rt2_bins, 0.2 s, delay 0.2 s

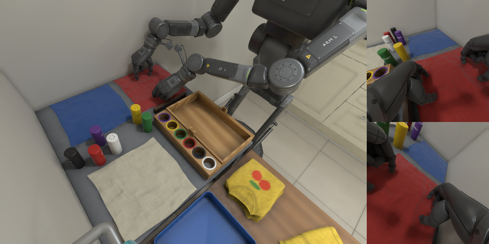R 447 -369 22, 0 0 -100, 100 0 0, 34, tips 15 14 124, 15 80 126, 6 44 74, -10 40 66, -21 39 59. L 450 -226 20, 0 -45 -89, -100 0 0, 34, tips 15 -13 125, 15 -80 126, 6 -44 74, -9 -40 66, -21 -39 59. Base. Camera 817 289 608, -45 -43 -78, -76 64 8

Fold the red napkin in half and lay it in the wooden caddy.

0 128 128 126 128 128 128 165 128 128 128 128 128 128 128 128 128 128 128 128 128 128 128 128 128 126 128 128 128 167 128 128 128 128 128 128 128 128 128 128 128 128 128 128 128 128 128 128
